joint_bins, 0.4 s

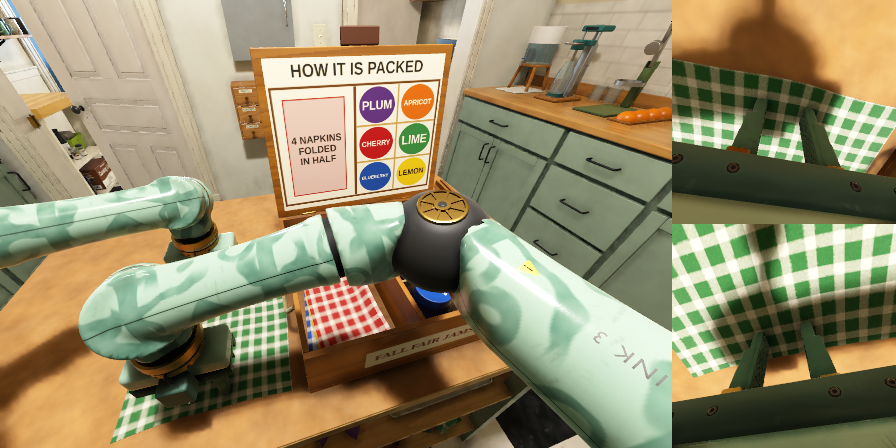R joints 107 -23 -102 80 123 -93 116, 346 189 13, 1 0 -100, 25 -97 0, 35. L joints 102 47 -97 100 118 -99 98, 530 239 13, 1 0 -100, 25 -97 0, 36. Torso joints 231. Base. Head 0 38. Camera 199 0 437, 79 0 -62, 0 -100 0

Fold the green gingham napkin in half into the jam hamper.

128 128 128 128 128 128 128 70 128 128 128 128 127 128 128 71 128 128 128 128 128 128
